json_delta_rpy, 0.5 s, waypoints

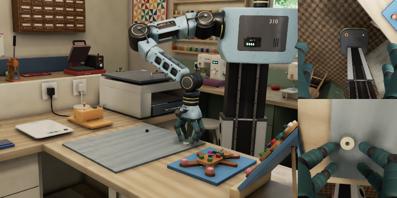R 289 -296 32, -1 0 -100, -61 -79 0, 32, tips 18 -24 131, 19 24 131, -19 24 131, -19 -24 131. L 396 112 400, 0 0 -100, 0 -100 0, 112, tips 19 66 131, 19 -66 131, -19 -66 131, -19 66 131. Base. Camera 1587 -414 455, -98 -3 -21, -3 100 2

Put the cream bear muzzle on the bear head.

{"right": {"position": {"x": 0.1, "y": -0.6, "z": -5.5}, "rotation": {"roll": 0.0, "pitch": -0.1, "yaw": 0.0}, "grip": 0.23, "thumb": {"thumb_x": 0.0, "thumb_y": 6.0, "thumb_z": 0.0}, "index": {"index_x": 0.0, "index_y": -6.0, "index_z": 0.0}, "middle": {"middle_x": 0.0, "middle_y": -5.0, "middle_z": 0.0}, "ring": {"ring_x": 0.0, "ring_y": 5.0, "ring_z": 0.0}}, "left": {"position": {"x": -0.1, "y": 0.0, "z": 0.0}}}
